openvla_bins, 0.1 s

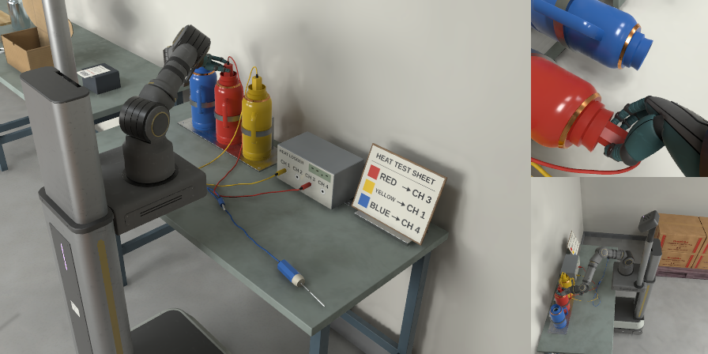R -133 -375 2101, 92 31 24, -3 -54 84, 24, tips 10 21 104, 22 57 105, 4 58 105. Base. Camera 1083, 1 -85 -53

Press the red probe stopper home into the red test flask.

128 128 128 128 128 128 31 128 128 128 128 128 128 128 128 128 128 128 128
